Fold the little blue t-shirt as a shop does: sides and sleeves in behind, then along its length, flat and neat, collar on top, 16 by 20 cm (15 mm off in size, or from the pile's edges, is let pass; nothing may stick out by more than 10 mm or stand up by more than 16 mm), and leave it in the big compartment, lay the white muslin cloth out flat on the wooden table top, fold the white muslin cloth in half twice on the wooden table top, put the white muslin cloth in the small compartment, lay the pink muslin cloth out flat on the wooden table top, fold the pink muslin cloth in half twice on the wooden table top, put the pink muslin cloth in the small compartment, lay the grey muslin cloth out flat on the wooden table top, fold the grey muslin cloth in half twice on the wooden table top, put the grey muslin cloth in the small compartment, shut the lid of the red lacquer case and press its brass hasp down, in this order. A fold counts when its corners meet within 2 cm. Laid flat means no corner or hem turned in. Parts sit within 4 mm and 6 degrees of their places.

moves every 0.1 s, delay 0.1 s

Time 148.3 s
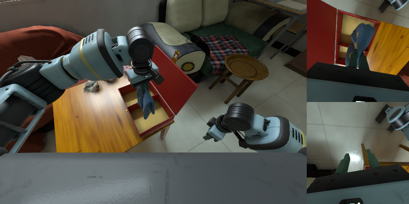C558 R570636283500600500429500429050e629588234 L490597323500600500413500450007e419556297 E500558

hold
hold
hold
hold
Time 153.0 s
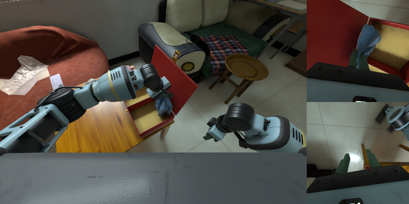C558 R570636283500600500429500429050e629588234 L517624336537591520420542457007e427576292 E500558

hold
hold
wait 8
L500499500
L498495499500500501500
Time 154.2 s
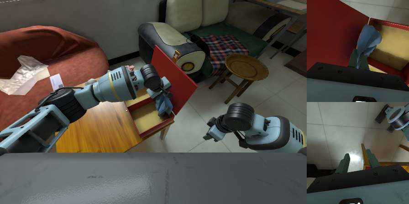C558 R570636283500600500429500429050e629588234 L517624335537591520420542457007e426576292 E500558

L496491498499500503500
L494485497497500504500
L492480495497500506500
L490477495497500507500e500481507
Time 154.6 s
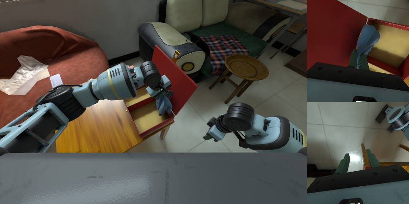C558 R570636283500600500429500429050e629588234 L515619334533593518419537455007e426572293 E500558

L489477494496500507500e500481507
L487477493495497506500e499483506
L485477493495494506500
L484476493495492507500
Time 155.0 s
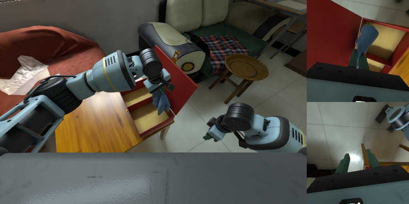C558 R570636283500600500429500429050e629588234 L509609332523596513417526451007e426565296 E500558

L484477492494492507500
L483479493495492506500
L481483494495492506500
L480489494495490506500
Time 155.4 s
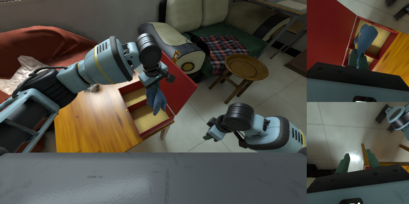C558 R570636283500600500429500429050e629588234 L502599329512599508422515440007e424559297 E500558

L479493494496488505500
L477496496497487504500
L475497499497486503500e485495498
L474499501497485503500e482490498
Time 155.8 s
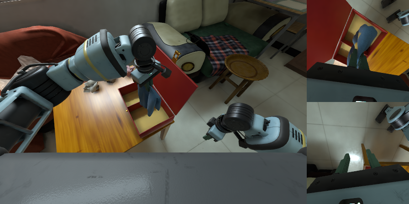C558 R570636283500600500429500429050e629588234 L492596326505600503433506426007e419558297 E500558

L475499502497486503500e482487498
L480499501498489502500e486491498
L486499501499493502500
L492500500499496501500
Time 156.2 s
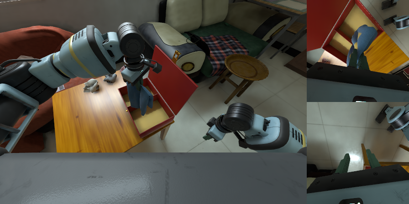C558 R570636283500600500429500429050e629588234 L482596327501600501449501414007e412554296 E500558

hold
hold
hold
B499500502
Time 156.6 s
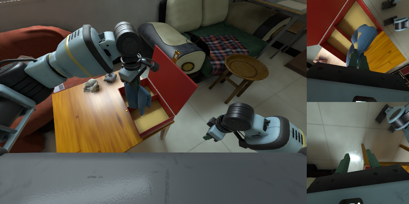C558 R570636283500600500429500429050e629588234 L481596327500600500450500413007e412554295 E500558

B496500511
L500500500 B491501525
B485501540
B480500551
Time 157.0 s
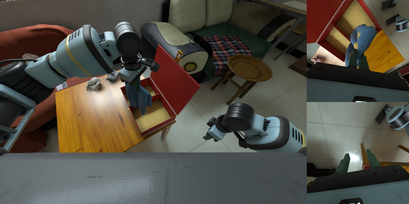C558 R570636283500600500429500429050e628588235 L481596327500600500450500413007e410554292 E500558

B476500561
B474499568
B473499572
B473499572
